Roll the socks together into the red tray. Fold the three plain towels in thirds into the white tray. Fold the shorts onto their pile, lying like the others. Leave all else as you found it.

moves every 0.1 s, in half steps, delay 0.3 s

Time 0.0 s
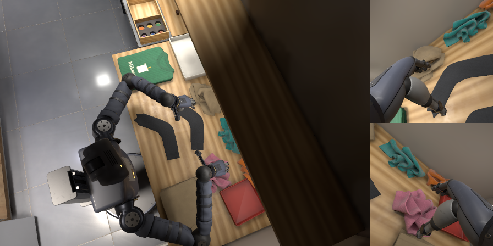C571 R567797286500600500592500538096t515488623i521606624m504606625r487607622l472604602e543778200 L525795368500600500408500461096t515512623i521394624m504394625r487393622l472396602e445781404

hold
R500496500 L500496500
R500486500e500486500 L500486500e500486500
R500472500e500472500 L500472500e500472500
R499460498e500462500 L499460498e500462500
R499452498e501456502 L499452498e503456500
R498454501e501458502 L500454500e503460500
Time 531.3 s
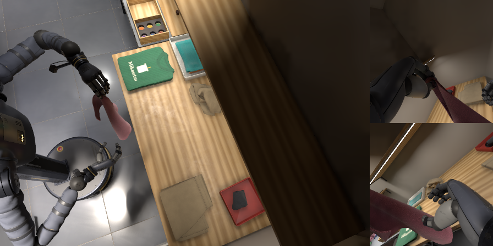C571 R431769307509514599600500490043t515518624i521576625m504577625r487577622l473579610e363769194 L431712349547569445455572553000t516453621i521443625m503444624r487448622l473446609e345735432

L500500500
hold
hold
hold
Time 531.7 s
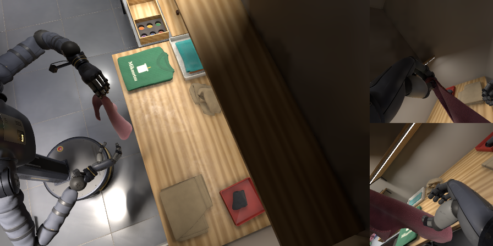C571 R432769307509514599600500490043t515518624i521576625m504577625r487577622l473579610e363769194 L431712349547569445455572553000t516453621i521443625m503444624r487448622l473446609e345735432

hold
hold
hold
hold
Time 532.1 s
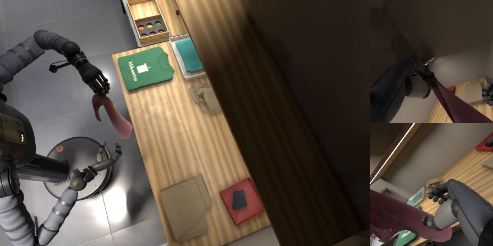C571 R432769307509514599600500490043t515518624i521576625m504577625r487577622l473579610e363769194 L431712349547569445455572553000t516453621i521443625m503444624r487448622l473446609e345735432

hold
hold
hold
hold
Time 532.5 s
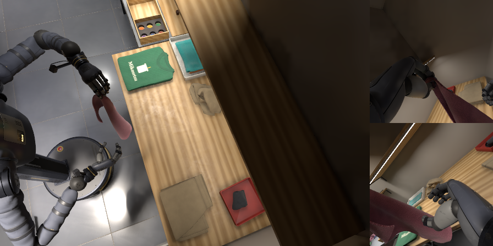C571 R432769307509514599600500490043t515518624i521576625m504577625r487577622l473579610e363769194 L431712349547569445455572553000t516453621i521443625m503444624r487448622l473446609e345735432

hold
hold
hold
hold
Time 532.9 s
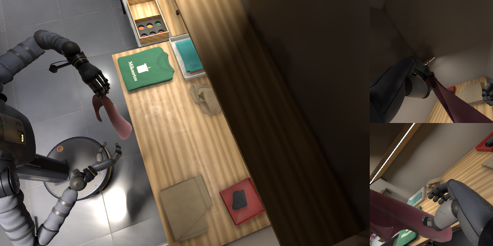C571 R432769307509514599600500490043t515518624i521576625m504577625r487577622l473579610e363769194 L431712349547569445455572553000t516453621i521443625m503444624r487448622l473446609e345735432

hold
hold
hold
hold
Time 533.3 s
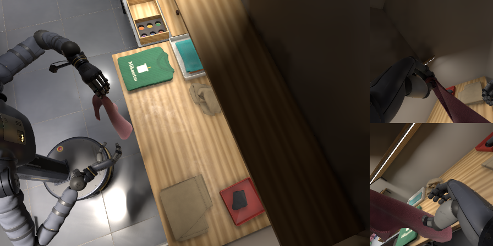C571 R432769307509514599600500490043t515518624i521576625m504577625r487577622l473579610e363769194 L431712349547569445455572553000t516453621i521443625m503444624r487448622l473446609e345735432

hold
hold
hold
hold
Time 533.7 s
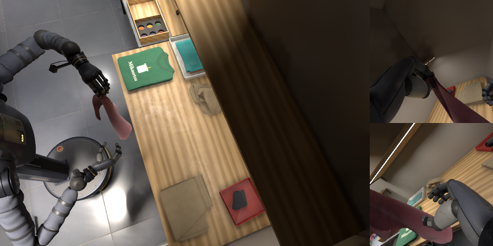C571 R432769307509514599600500490043t515518624i521576625m504577625r487577622l473579610e363769194 L431712349547569445455572553000t516453621i521443625m503444624r487448622l473446609e345735432

hold
hold
hold
hold
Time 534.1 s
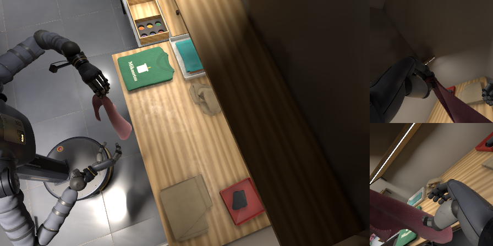C571 R432769307509514599600500490043t515518624i521576625m504577625r487577622l473579610e363769194 L431712349547569445455572553000t516453621i521443625m503444624r487448622l473446609e345735432

hold
hold
hold
hold
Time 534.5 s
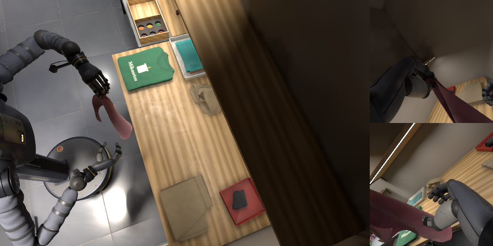C571 R432769307509514599600500490043t515518624i521576625m504577625r487577622l473579610e363769194 L431712349547569445455572553000t516453621i521443625m503444624r487448622l473446609e345735432

hold
hold
hold
hold
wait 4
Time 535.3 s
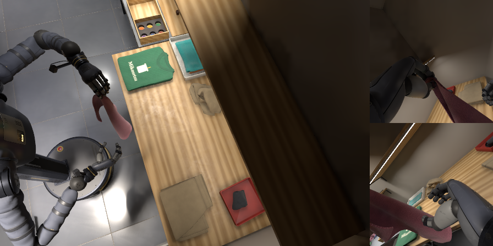C571 R432769307509514599600500490043t515518624i521576625m504577625r487577622l473579610e363769194 L431712349547569445455572553000t516453621i521443625m503444624r487448622l473446609e345735432

hold
hold
hold
hold
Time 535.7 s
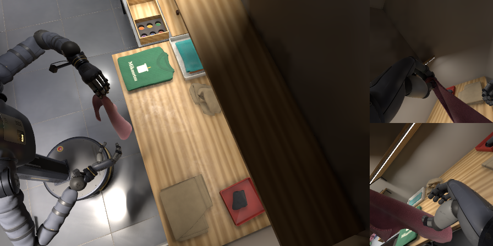C571 R432769307509514599600500490043t515518624i521576625m504577625r487577622l473579610e363769194 L431712349547569445455572553000t516453621i521443625m503444624r487448622l473446609e345735432

hold
R500500503500496500500
R499498508500492500500t500499500
R501498513500488500500
R502498517500482500500i500501500r500501500
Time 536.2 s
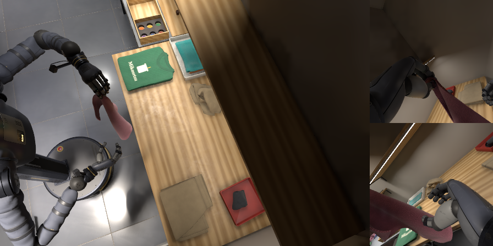C571 R432769307509514599600500490043t515518624i521576625m504577625r487577622l473579610e363769194 L431712349547569445455572553000t516453621i521443625m503444624r487448622l473446609e345735432

R501496520500478500500
R503494521498476501500t500499500m500501500l500501500
R503494521498476501500
R503496521500476500500i500501500
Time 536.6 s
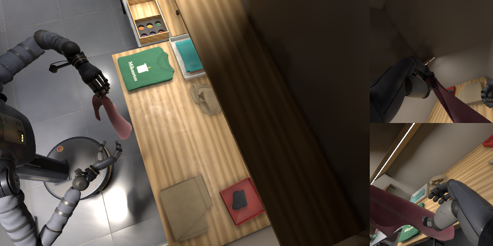C571 R431768310500514599600500500044t515517624i521576625m504577625r487577622l473579610e369766193 L431712349547569445455572553000t516453621i521443625m503444624r487448622l473446609e345735432

R501496523500476500500
R501496523500476500500t500499500r500501500l500501500
R501496520500478500500
R502496517500480500500
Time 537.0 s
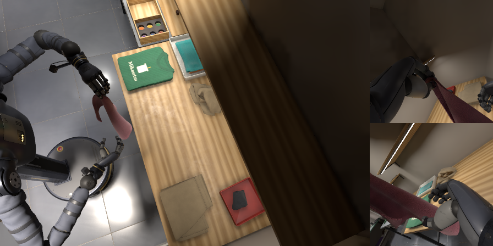C571 R431767315483514598598500517046t515517624i521577625m504578625r487578622l473580610e381758192 L431712349547569445455572553000t516453621i521443625m503444624r487448622l473446609e345735432

R502496514500484500500
R501498510499490498500
hold
hold
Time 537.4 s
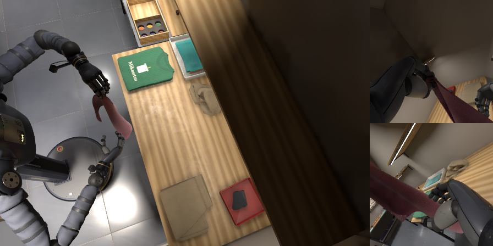C571 R431767319467513593594500534047t515516624i521578625m504578625r487579622l473581610e392751194 L431712349547569445455572553000t516453621i521443625m503444624r487448622l473446609e345735432

hold
hold
hold
hold
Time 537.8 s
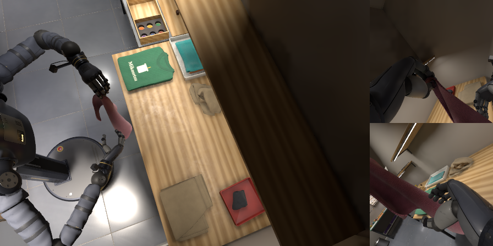C571 R431766320463514592593500538047t515516624i521578625m504578625r487579622l473581610e396748195 L431712349547569445455572553000t516453621i521443625m503444624r487448622l473446609e345735432

R497494505500496500500
R494488511502492499500
R493480517502490496500
R490476522500486494500
R487474527501484492500
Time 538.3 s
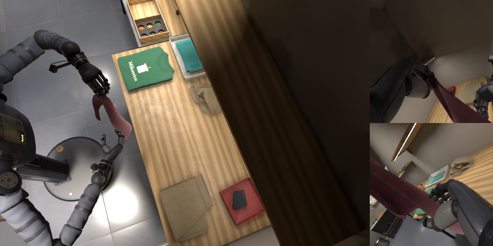C571 R430766321462514591592500539047t515516624i521578625m504578625r487579622l473581610e396748195 L431712349547569445455572553000t516453621i521443625m503444624r487448622l473446609e345735432

R485474529501482492500
R484478530501480492500
R482482531501480492500t500501500r500499500l499499500
R481488533502482493500i500499500
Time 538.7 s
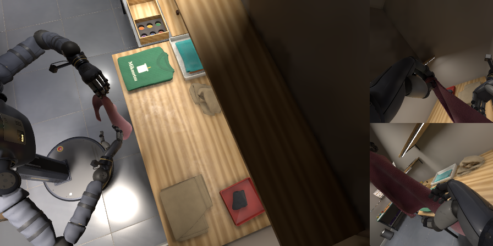C571 R428761325454515587588496547047t515516624i521578625m504578625r487579622l473581610e402744198 L431712349547569445455572553000t516453621i521443625m503444624r487448622l473446609e345735432

R482492531502484493500t500500501i500500501r500498500l500498499
R479496531500488494500t501506500i500497500m500498500r500494500l500495499
R478498530t500503500m500497500r500498500l500499500
R475502530t501511498i500493499m500496499r500495500l500496500
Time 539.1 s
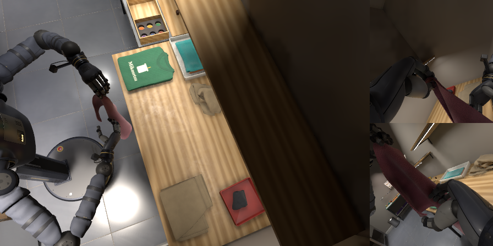C571 R424758331444517581581491558046t515516624i521578625m504578625r487578622l473580610e409741204 L431712349547569445455572553000t516453621i521443625m503444624r487448622l473446609e345735432

R474504531t500501500i500498500m500497500r500499500l500499500
R474508528t500508499i500496500m500498500r500495500l500495500
R477508525t499497501i500500501r501500500l500500501
R483508520t500504500i500497500m500499500r500496500l500495500
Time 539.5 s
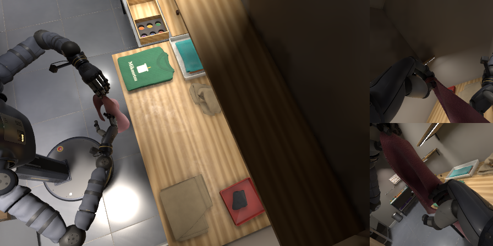C571 R419757338439518577576488564038t515521624i521574625m504575625r487574622l472577609e413742209 L431712349547569445455572553000t516453621i521443625m503444624r487448622l473446609e345735432

R488506513t500496501i500501500r500502500l500501500
R494504505
Rl500503500
hold
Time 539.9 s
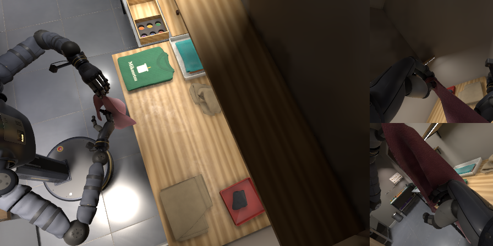C571 R414759344439518577576488563032t515524624i521571626m504573625r488571622l473573610e414746213 L431712349547569445455572553000t516453621i521443625m503444624r487448622l473446609e345735432

hold
hold
hold
hold
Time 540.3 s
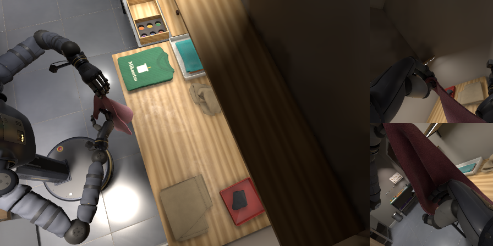C571 R413759344439518577576488563035t515522624i521572625m504572625r487573622l473574609e414746214 L431712349547569445455572553000t516453621i521443625m503444624r487448622l473446609e345735432

hold
hold
hold
hold
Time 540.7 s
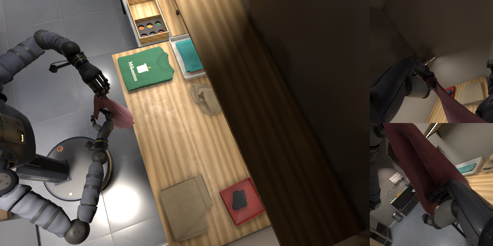C571 R413759344439518577576488563035t515522625i521572625m504572625r487573622l473575609e414746214 L431712349547569445455572553000t516453621i521443625m503444624r487448622l473446609e345735432

hold
hold
hold
hold
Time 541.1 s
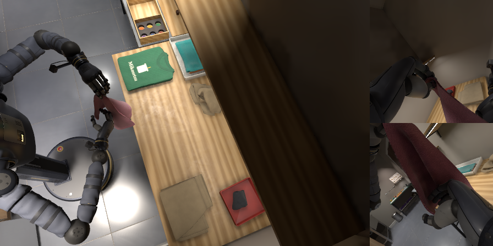C571 R413759344439518577576488563035t515522625i521572625m504572625r487573622l473575609e414746214 L431712349547569445455572553000t516453621i521443625m503444624r487448622l473446609e345735432

hold
hold
hold
hold
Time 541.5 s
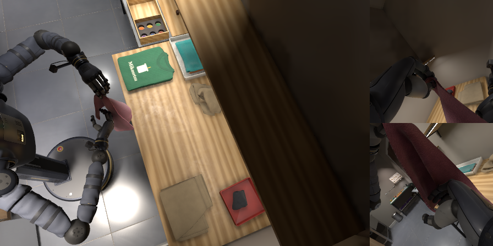C571 R413759344439518577576488563035t515522625i521572625m504572625r487573622l473575609e414746214 L431712349547569445455572553000t516453621i521443625m503444624r487448622l473446609e345735432

hold
hold
hold
hold
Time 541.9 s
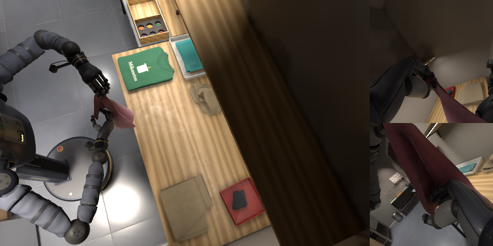C571 R413759344439518577576488563035t515522625i521572625m504572625r487573622l473575609e414746214 L431712349547569445455572553000t516453621i521443625m503444624r487448622l473446609e345735432

hold
hold
hold
hold
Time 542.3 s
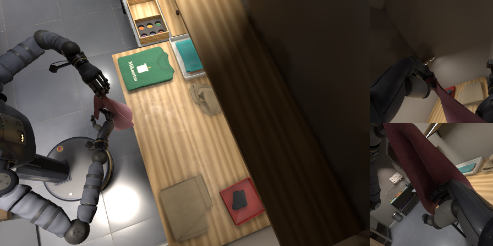C571 R413759344439518577576488563035t515522625i521572625m504572625r487573622l473575609e414746214 L431712349547569445455572553000t516453621i521443625m503444624r487448622l473446609e345735432

hold
hold
hold
hold
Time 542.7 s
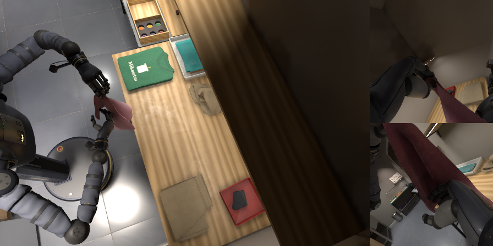C571 R413759344439518577576488563035t515522625i521572625m504572625r487573622l473575609e414746214 L431712349547569445455572553000t516453621i521443625m503444624r487448622l473446609e345735432

hold
hold
hold
hold
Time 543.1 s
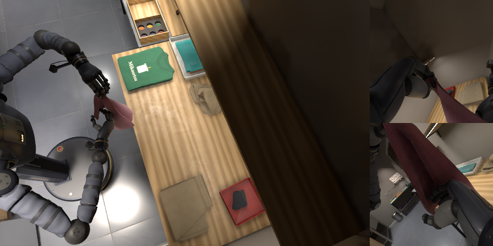C571 R413759344439518577576488563035t515522625i521572625m504572625r487573622l473575609e414746214 L431712349547569445455572553000t516453621i521443625m503444624r487448622l473446609e345735432

hold
hold
hold
hold
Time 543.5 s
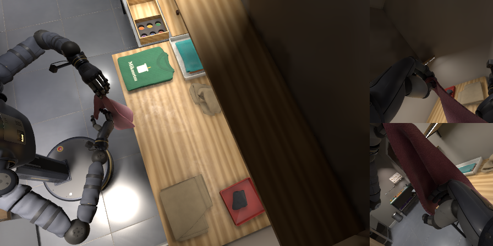C571 R413759344439518577576488563035t515522625i521572625m504572625r487573622l473575609e414746214 L431712349547569445455572553000t516453621i521443625m503444624r487448622l473446609e345735432

hold
hold
hold
hold
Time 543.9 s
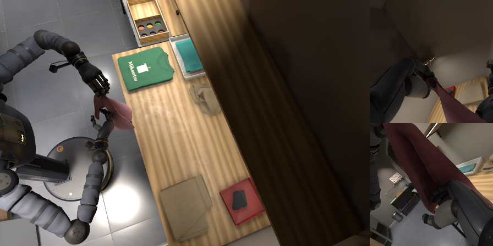C571 R413759344439518577576488563035t515522625i521572625m504572625r487573622l473575609e414746214 L431712349547569445455572553000t516453621i521443625m503444624r487448622l473446609e345735432

hold
hold
hold
hold
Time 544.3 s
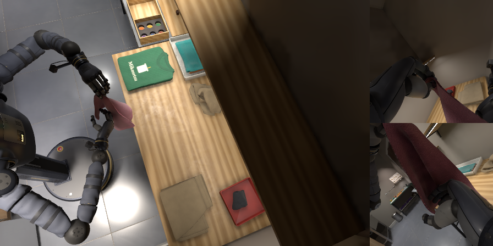C571 R413759344439518577576488563035t515522625i521572625m504572625r487573622l473575609e414746214 L431712349547569445455572553000t516453621i521443625m503444624r487448622l473446609e345735432

hold
hold
hold
hold
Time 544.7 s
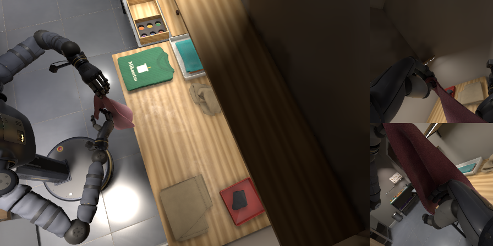C571 R413759344439518577576488563035t515522625i521572625m504572625r487573622l473575609e414746214 L431712349547569445455572553000t516453621i521443625m503444624r487448622l473446609e345735432

hold
hold
hold
hold
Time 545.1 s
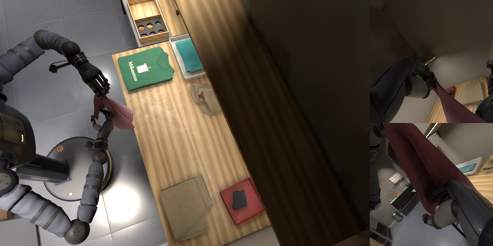C571 R413759344439518577576488563035t515522625i521572625m504572625r487573622l473575609e414746214 L431712349547569445455572553000t516453621i521443625m503444624r487448622l473446609e345735432

hold
hold
hold
hold
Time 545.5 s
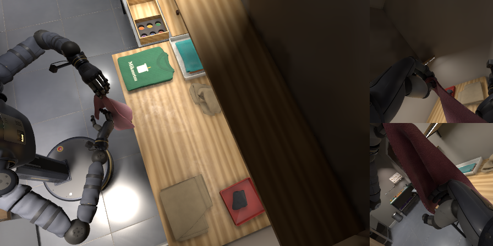C571 R413759344439518577576488563035t515522625i521572625m504572625r487573622l473575609e414746214 L431712349547569445455572553000t516453621i521443625m503444624r487448622l473446609e345735432

hold
hold
hold
hold
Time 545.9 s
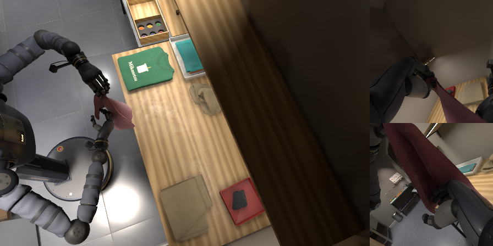C571 R413759344439518577576488563035t515522625i521572625m504572625r487573622l473575609e414746214 L431712349547569445455572553000t516453621i521443625m503444624r487448622l473446609e345735432

hold
hold
hold
hold
